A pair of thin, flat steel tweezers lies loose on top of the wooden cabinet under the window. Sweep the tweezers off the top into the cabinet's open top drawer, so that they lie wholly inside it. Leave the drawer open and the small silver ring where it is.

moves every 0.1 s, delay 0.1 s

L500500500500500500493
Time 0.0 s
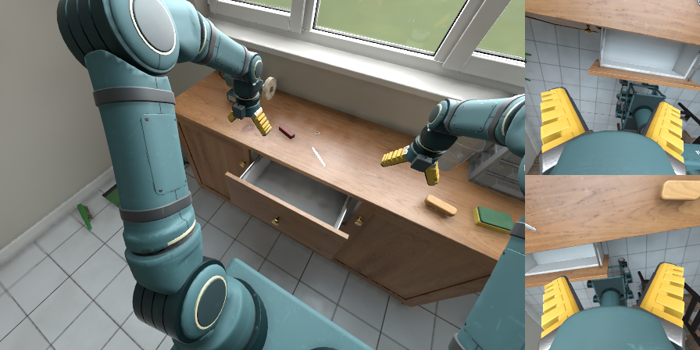C553 R603626347500600500585500447087e575537278 L488619388500600500585500447087e458527321

L508502502501502499500
L520505505503505498486
L536510509505508497500
L550516512506512496491
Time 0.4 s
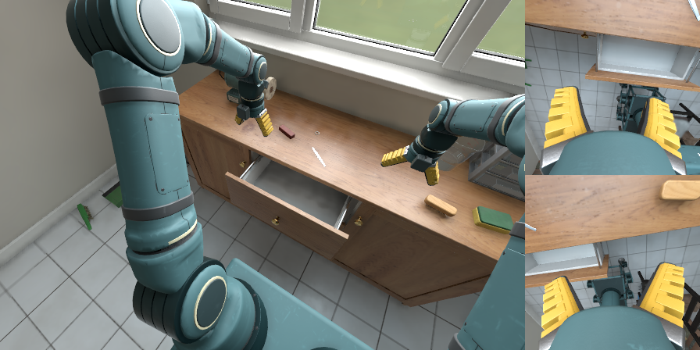C553 R603626347500600500585500447087e575537278 L493620389502600503582500443074e460528323

L556521513507514494500
L557525514507515493492
L555527514507514493500
L555529513507514493491
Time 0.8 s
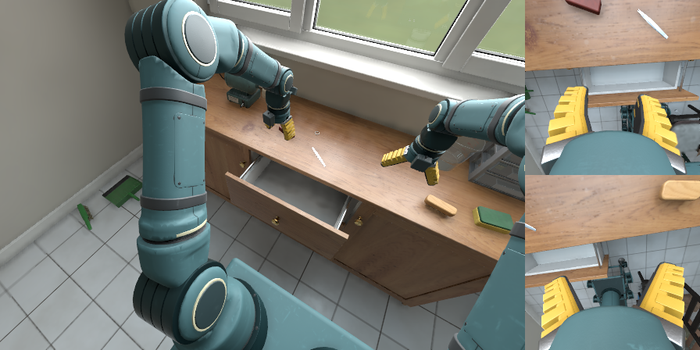C553 R603626347500600500585500447087e575537278 L516630395512599511569500428060e468535330

L552531512507514492500
L551533512506515491491
L548534513505514492500
L548536513505514492500
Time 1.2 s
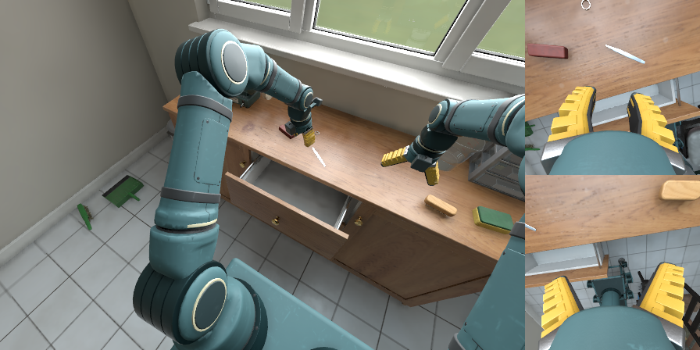C553 R603626347500600500585500447087e575537278 L539643400525596515553499415045e478547340

L541532510505512492500
L532527508504510493500
L522519506503507495500
L515513504502505496500
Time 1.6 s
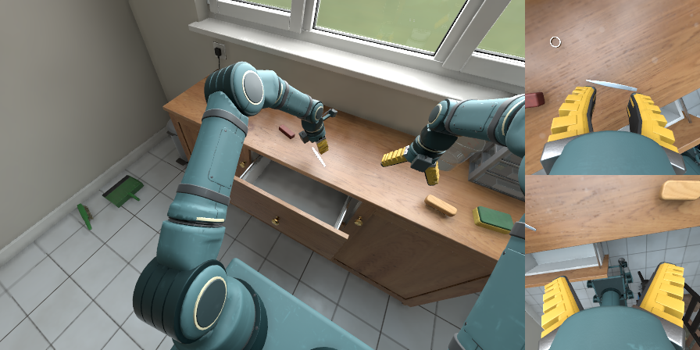C553 R603626347500600500585500447087e575537278 L555656404537592515538500408045e485563348

L509508503
L504504502500501499500
hold
hold
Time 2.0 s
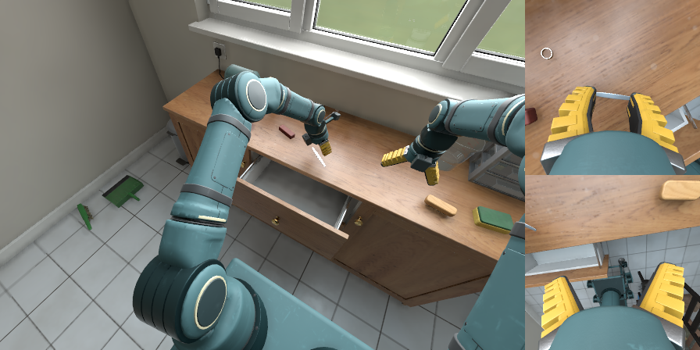C553 R603626347500600500585500447087e575537278 L558659405540591514535500406045e487569350

hold
L502500500
L509502503500501500500
L517507505
L520517506500502500500
L517522505
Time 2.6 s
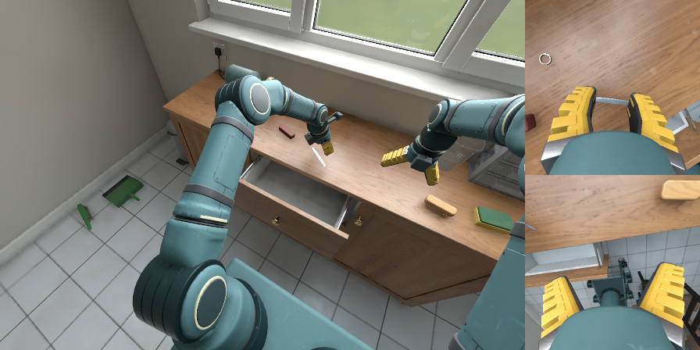C553 R603626347500600500585500447087e575537278 L562660407540591514534500406045e489572350

L510519503500501500500
L503514501
L499511499501501500500
L497509499
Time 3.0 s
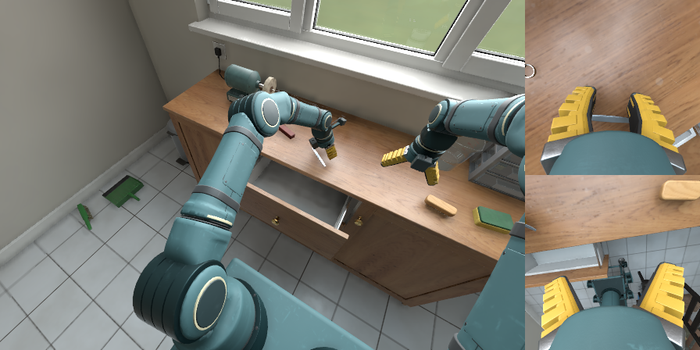C553 R603626347500600500585500447087e575537278 L566668408540591513532499405045e494581351

L495507498
L493506498
L491505497
L489505497500498500500
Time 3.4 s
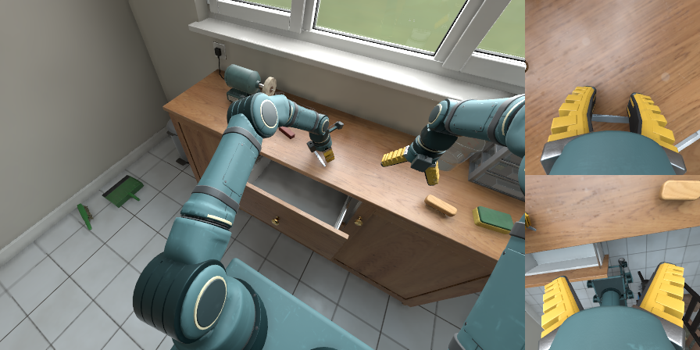C553 R603626347500600500585500447087e575537278 L565671407540591514532500405045e493582351

L487504497500493500500
L483504496499487500500
L481504494499484500500
L480504493500483501500
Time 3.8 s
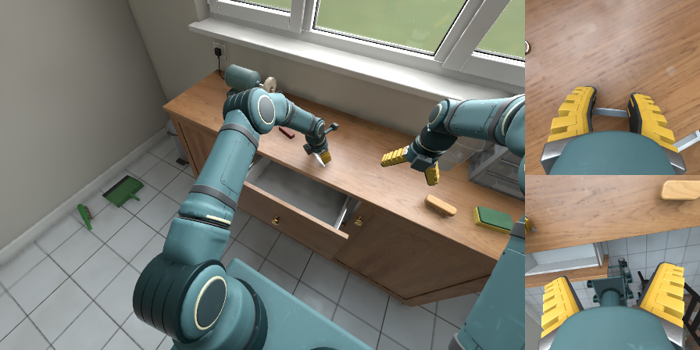C553 R603626347500600500585500447087e575537278 L560672406539590517541500409045e491577351

L481504492500482501500
L481504491499482501500
L482503490499482501500
L483503489499482501500
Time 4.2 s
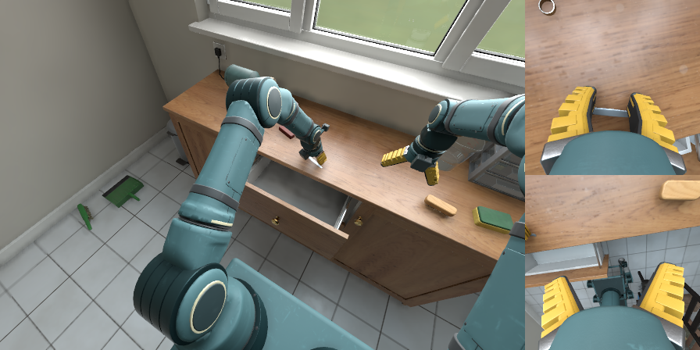C553 R603626347500600500585500447087e575537278 L553672403534590527562500422045e495568347

L484504488500483501500
L485503487500483501500
L486503485499486501500
L486503483498490501500
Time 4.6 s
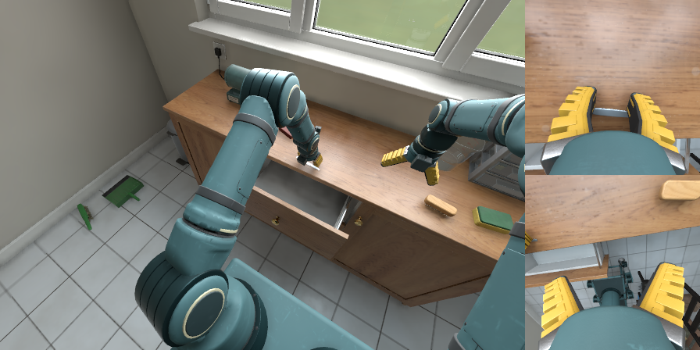C553 R603626347500600500585500447087e575537278 L547672399527590535579500439045e504561340

L485502481499495501500
L486502480
L487502479
L488501480498499501500
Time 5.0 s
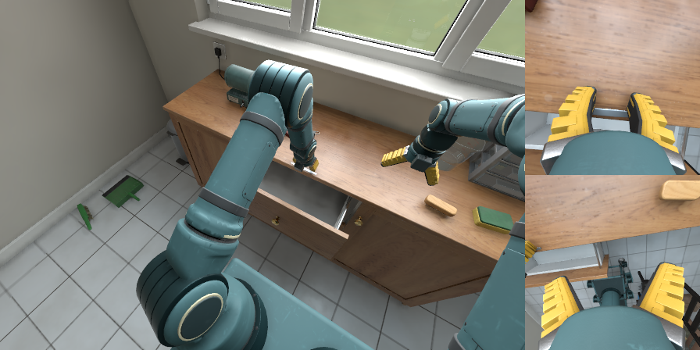C553 R603626347500600500585500447087e575537278 L542672392523590537584500446045e507556336

L489495481493499504500
L488488482488500508529
L490473483485500509500
L491461483484500510540
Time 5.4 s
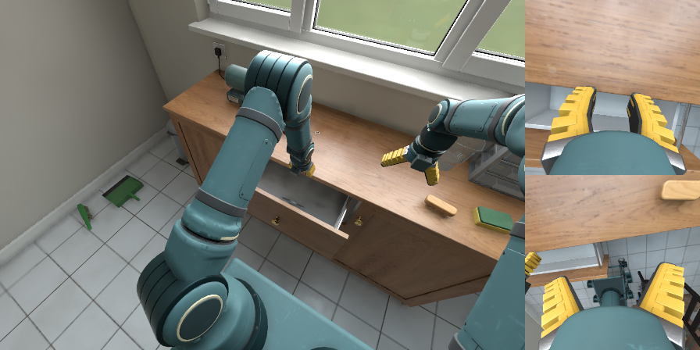C553 R603626347500600500585500447087e575537278 L537670384518594528585500447045e505551334

L492454487483500511540
L494456491483500511540
L497466494483500511529
L499477496484501510500
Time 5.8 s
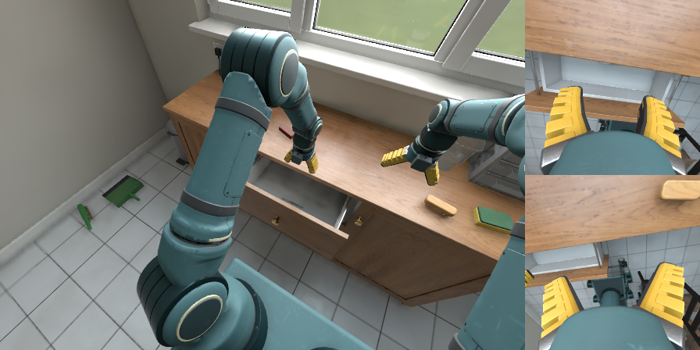C553 R603626347500600500585500447087e575537278 L533651378501600503585500447085e497541330

L500489498490500506500
L500497501496500502500
hold
L500500500
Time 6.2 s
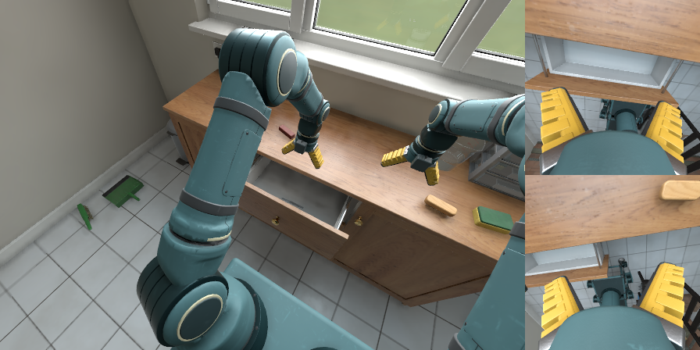C553 R603626347500600500585500447087e575537278 L533646377494599491585500447087e497542331

hold
hold
hold
hold
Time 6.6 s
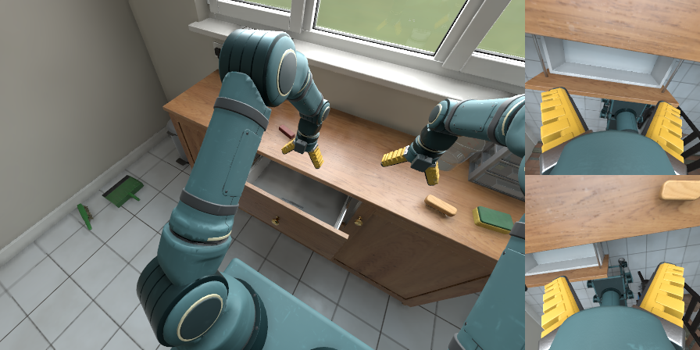C553 R603626347500600500585500447087e575537278 L533646377494599490585500447087e497542331

hold
hold
hold
hold
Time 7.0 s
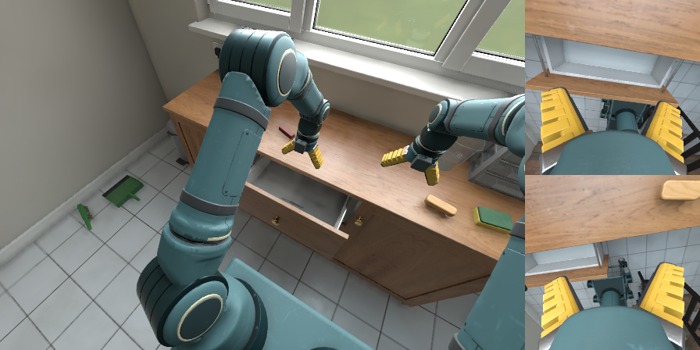C553 R603626347500600500585500447087e575537278 L533646377494599490585500447087e497542331

done
